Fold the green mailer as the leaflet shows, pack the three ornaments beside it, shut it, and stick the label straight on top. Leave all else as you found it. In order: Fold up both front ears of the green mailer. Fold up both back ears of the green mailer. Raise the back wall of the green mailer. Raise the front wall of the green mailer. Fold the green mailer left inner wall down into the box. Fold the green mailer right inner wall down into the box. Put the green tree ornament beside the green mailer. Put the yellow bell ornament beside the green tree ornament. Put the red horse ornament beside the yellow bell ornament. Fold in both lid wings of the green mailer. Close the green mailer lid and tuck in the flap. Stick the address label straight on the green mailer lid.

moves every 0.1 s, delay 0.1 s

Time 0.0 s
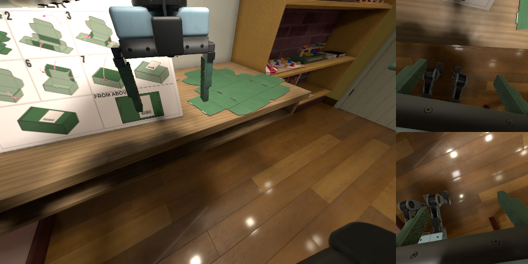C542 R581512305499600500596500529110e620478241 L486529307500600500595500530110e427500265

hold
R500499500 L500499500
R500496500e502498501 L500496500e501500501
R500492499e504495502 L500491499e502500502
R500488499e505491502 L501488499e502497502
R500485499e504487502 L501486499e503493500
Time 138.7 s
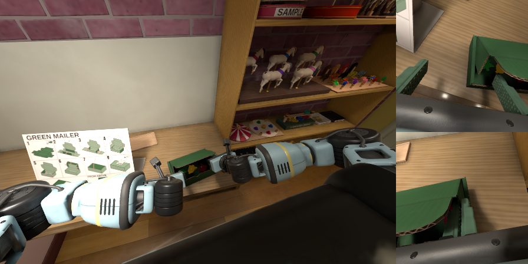C542 R516630356468560573591498542002e605568313 L462621322473574562594507533106e401576277

L509455508480533519500e502450516
L525459517482530517500e522456521
L537471525486521511500e537470523
L548484532491510504500e549484523
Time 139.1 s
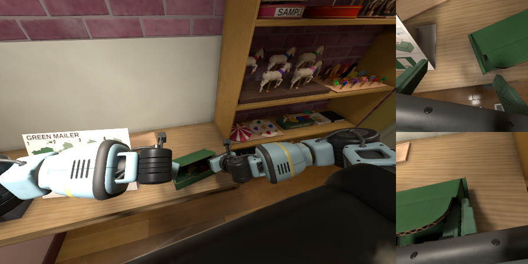C542 R516630356467560573591498542002e605568313 L464604324479584550593533484106e401556283

L550495531495503500500e552496519
L543497527498500499500e545498513
L529498519499500499500
R500500500 L513500509
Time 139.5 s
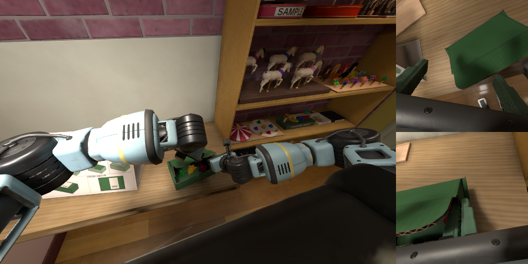C542 R516630356467560573591498542002e605568312 L484599336480588543590534472106e421551290

hold
hold
hold
L497508501500499500500
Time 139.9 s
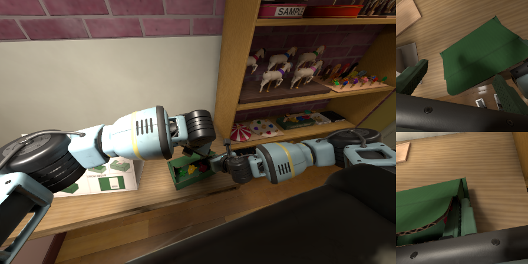C542 R516630356468560573591498542002e605567312 L488599338481588543590533471106e426551291

L495515501
L496518498
L499515495
L501509496
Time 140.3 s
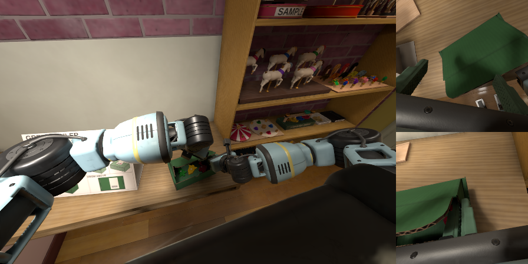C542 R516630356468560573591498542002e605567312 L487604338480588542590533472106e424554290

hold
hold
hold
R500500500500500500540
R500500500500500500540
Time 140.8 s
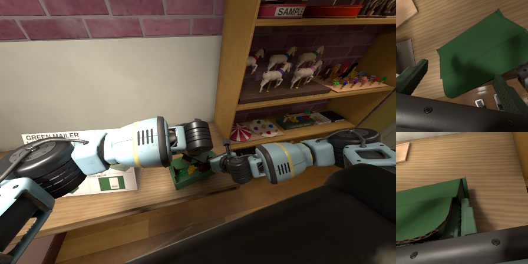C542 R516630356468560573591498542002e605568312 L487606337481588543590533472106e424556290

R500500500499500500540
R500500500499500500540
R500500501500500500537
hold
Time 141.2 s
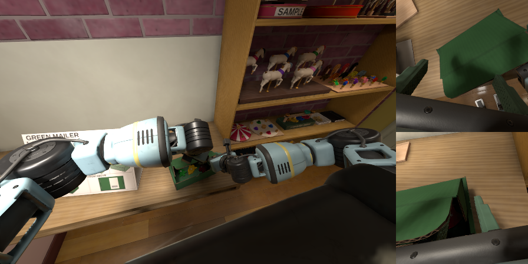C542 R516630356468560573591498542048e605567313 L487606337481589542590533472106e424556290

hold
hold
R503498494498499500500
R507492485495499498500
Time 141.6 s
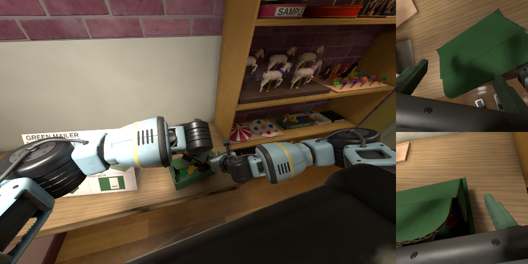C542 R516630356468560573591498542070e605568312 L487606337481589542590533472106e424556290

R516488485493499496500
R529489492492500496500
R539494506490500495500
R542499522489500494500e523474484
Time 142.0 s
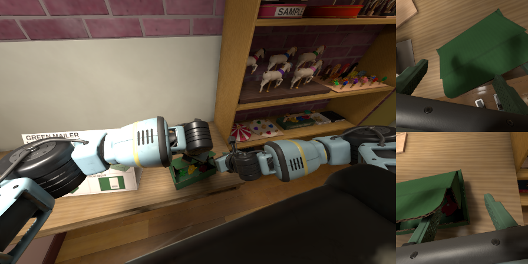C542 R524626351470568567590498543070e612562309 L487606337481589542590533472106e424556290

R526503537487500493500
R499507546484500492500
R479509548482500492500
R475508546482501492500
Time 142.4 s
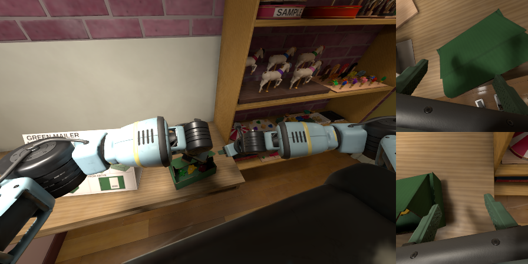C542 R533627365477582552590498543070e612554310 L486606337481588543590533472106e424556291

R477507542483501492500 L499501501
R476507533485501494500
R474508525486500495500e445503520
R472510520486500496500e443507516
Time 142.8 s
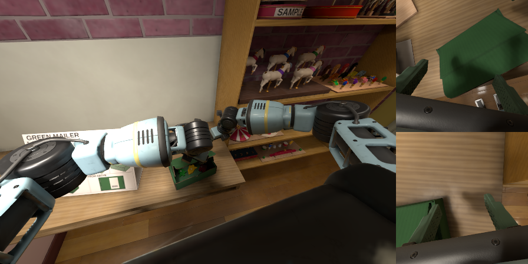C542 R523630383486595529591500542070e589553324 L487606337481589542590533472106e424556290

R461512507486500499500e444513511
R449518488486499502500e446519505
R444520478486499504500e447521500
R444519476487499504500e448521495
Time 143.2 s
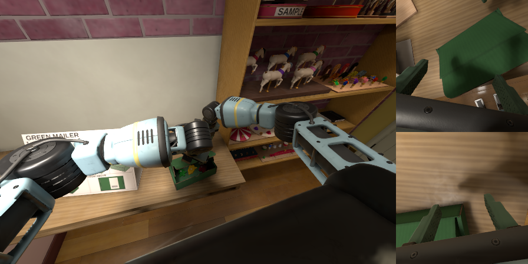C542 R506636385487599507590509543070e565558329 L487606337481589542590533472106e424556290

R458521476490500503500e462519494
R476519479494500503500e482514495
R491512488497500502500
R498505495
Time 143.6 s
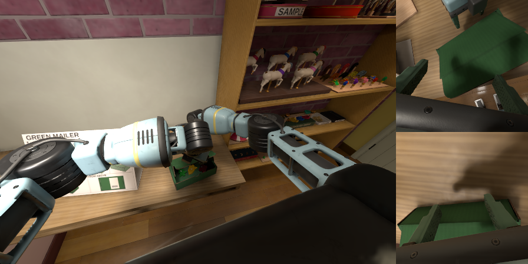C542 R487644375482598492589520541070e549566327 L487606337481589542590532472106e424556290

hold
R500500501
hold
R502500496 L500502500
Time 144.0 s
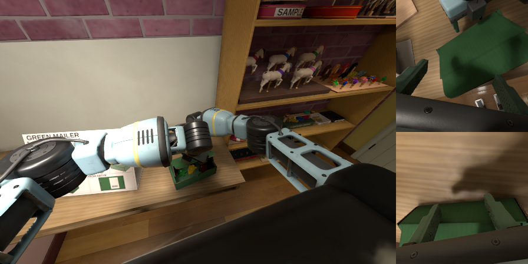C542 R486645374481598491589521541070e548567327 L487606337481589542590533472106e424556290

R504500491 L500504499501499501500
R504500493500501500500 L501509497503500502500
L502513495505500503500
L501516495506500503500
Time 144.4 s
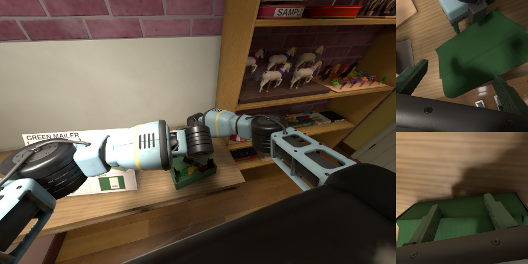C542 R487645371481598492589521540070e551566327 L487608336480587545590534472106e424556291

L500517497507499503500
L499519500508499504500
L497522503509499506500
L494525507511498506500
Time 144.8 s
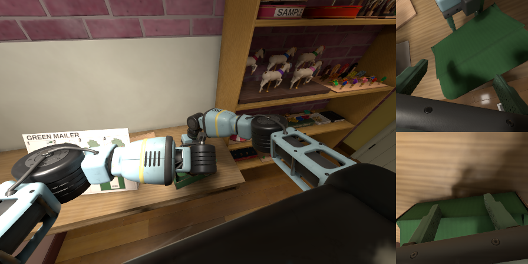C542 R487645372481598493589520540070e552566327 L489615333479582553588539474106e426560290

R501501496 L491526512512497506500e510510500
L491524515510497506500
L492520515507498505500
L494513511504499503500
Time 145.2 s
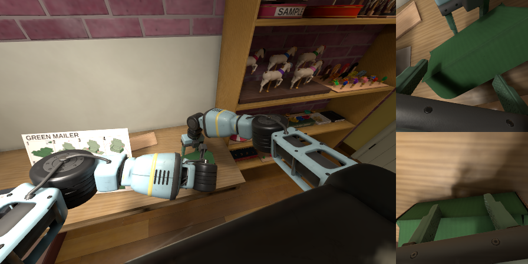C542 R487645371481598492589521540070e552566327 L487625336473573563586548482106e429564289

hold
hold
hold
L499501500500499501470
hold
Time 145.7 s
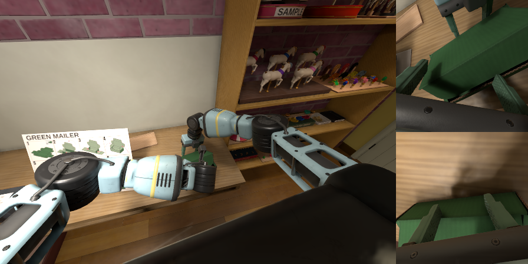C542 R487645371481598492589521540070e552566327 L486627338472571564585550483106e430566289

hold
L499501501500500500500
hold
hold
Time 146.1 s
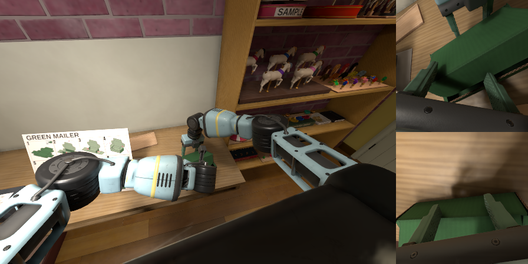C542 R487645371481598492589521540070e552566327 L486627338471571564585550483076e430566289

L499503502
L499506505499499499500
L498511506495499497500
L498515506490499495500
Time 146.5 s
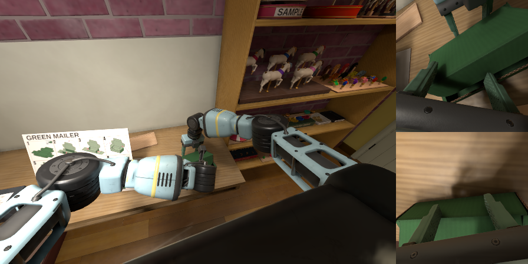C542 R487645371481598492589521540070e552566327 L486628339472572563585549482076e430566289

L497517505486499493500
L498515503482499491500
L498512502483499492500
L499507502490499495500
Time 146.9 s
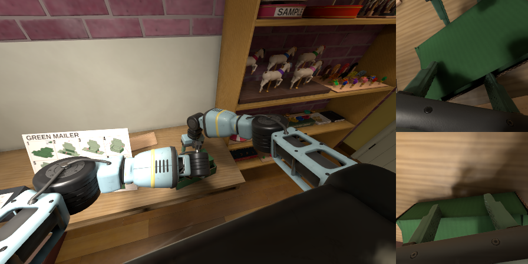C542 R487645371481598492589521540070e552566327 L486634340479587545590535473077e428569288

hold
hold
L499502501500500498529
hold
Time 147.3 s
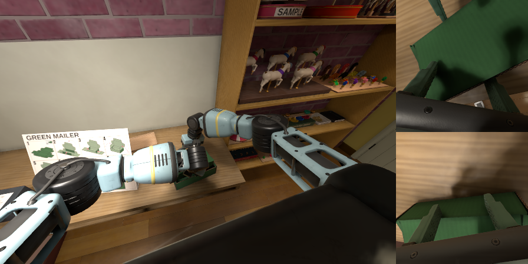C542 R487645371481598492589521540070e552566327 L486635340480590540590532471077e428569288

hold
hold
L501500501
L502503496498503500500e500497501
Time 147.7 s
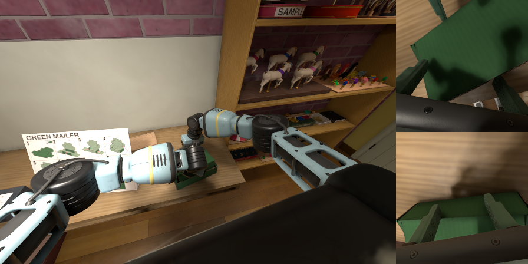C542 R487645371481598492589521540070e552566327 L485635340482590539591531471106e427570288

L503506490495507501500
L502510488493510501500
L502514488492510501500
L502520488492510501500
